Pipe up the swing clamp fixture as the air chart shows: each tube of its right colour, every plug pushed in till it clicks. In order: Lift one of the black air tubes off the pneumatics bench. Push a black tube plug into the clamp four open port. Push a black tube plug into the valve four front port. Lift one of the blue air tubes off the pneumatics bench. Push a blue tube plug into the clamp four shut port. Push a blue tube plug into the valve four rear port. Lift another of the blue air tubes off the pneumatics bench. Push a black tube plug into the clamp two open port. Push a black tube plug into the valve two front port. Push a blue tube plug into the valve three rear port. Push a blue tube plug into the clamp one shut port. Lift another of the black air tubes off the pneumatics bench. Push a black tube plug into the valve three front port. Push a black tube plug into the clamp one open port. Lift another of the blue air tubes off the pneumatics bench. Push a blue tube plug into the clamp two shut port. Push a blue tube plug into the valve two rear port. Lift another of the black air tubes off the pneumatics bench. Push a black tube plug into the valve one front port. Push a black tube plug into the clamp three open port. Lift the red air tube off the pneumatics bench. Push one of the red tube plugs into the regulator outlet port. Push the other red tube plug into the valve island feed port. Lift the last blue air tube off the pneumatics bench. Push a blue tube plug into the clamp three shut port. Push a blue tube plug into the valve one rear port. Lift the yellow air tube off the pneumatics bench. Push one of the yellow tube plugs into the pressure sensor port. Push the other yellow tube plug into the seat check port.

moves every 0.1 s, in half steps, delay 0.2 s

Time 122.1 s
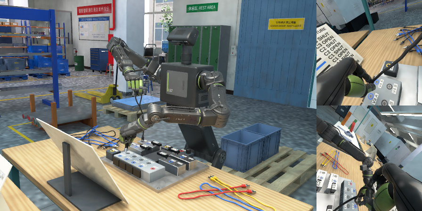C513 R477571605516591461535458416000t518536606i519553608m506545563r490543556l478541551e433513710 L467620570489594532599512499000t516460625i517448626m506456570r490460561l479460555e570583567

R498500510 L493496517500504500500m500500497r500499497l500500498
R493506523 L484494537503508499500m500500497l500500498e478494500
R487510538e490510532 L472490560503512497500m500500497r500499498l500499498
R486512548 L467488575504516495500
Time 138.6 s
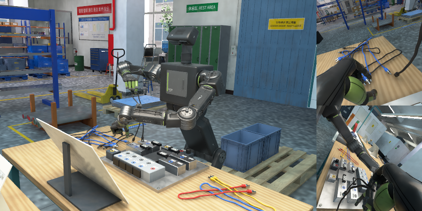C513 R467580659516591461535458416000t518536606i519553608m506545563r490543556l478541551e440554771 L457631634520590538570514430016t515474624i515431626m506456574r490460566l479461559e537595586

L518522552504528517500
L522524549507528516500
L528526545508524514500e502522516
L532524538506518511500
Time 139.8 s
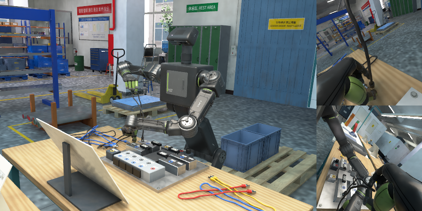C513 R467580659516591461535458416000t518536606i519553608m506545563r490543556l478541551e440554771 L467642654514591538541530414016t515474624i515431626m506456574r490460566l479461559e540605592

hold
Li500504500
Lt500497500i500504500
Lt500497500i500504500
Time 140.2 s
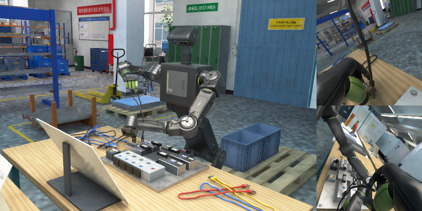C513 R467580659516591461535458416000t518536606i519553608m506545563r490543556l478541551e440554771 L467643653513591538541530414010t515471624i515435626m506456574r490460566l479461559e540605592

Li500505500
Lt500497500i500505500
Lt500497500i501505500
Lt500499500i500502500
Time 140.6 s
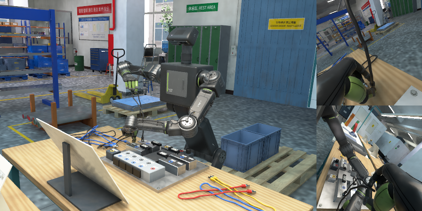C513 R467580659516591461535458416000t518536606i519553608m506545563r490543556l478541551e440554771 L467643653514591538541530414005t515468624i515440626m506456574r490460566l479461559e540605592

Lt501493498i502509497m500500499r500500499l500500499
Lt502485495i503517493m500500497r500500497l500500497
Lt502479492i504522490
Lt502478491m500500497r500500497l501500497
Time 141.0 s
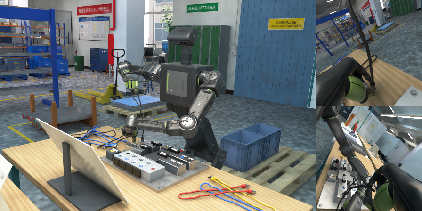C513 R467580659516591461535458416000t518536606i519553608m506545563r490543556l478541551e440554771 L467643653513591538541530414002t515467624i516443625m506456573r490460565l479461558e540605592

Li504522491m500500497r500500497l501499498
Lm500500497l501499498
Li504522490m500500497r500500497l500500498
hold
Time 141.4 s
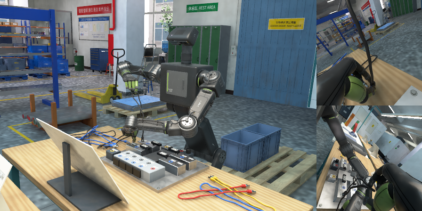C513 R467580659516591461535458416000t518536606i519553608m506545563r490543556l478541551e440554771 L467643653513591538541530414001t515465623i516443626m506456569r491460561l479460555e540605592

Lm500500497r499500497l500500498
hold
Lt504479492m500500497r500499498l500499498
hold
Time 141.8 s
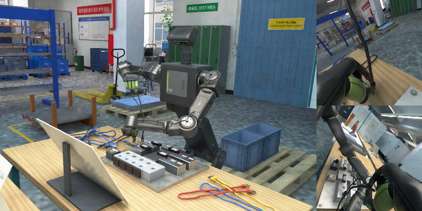C513 R467580659516591461535458416000t518536606i519553608m506545563r490543556l478541551e440554771 L467643653514591538541530414001t514466623i518443626m506456565r490460558l479460552e540605592

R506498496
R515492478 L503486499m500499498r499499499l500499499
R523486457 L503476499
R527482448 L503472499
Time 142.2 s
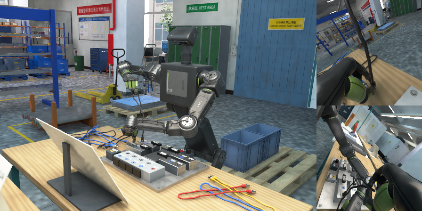C513 R468580657516591461535458416000t518536606i519553608m506545563r490543556l478541551e438551769 L467642653514591538541530414001t515466623i518443626m506456563r490459557l479459551e540605591

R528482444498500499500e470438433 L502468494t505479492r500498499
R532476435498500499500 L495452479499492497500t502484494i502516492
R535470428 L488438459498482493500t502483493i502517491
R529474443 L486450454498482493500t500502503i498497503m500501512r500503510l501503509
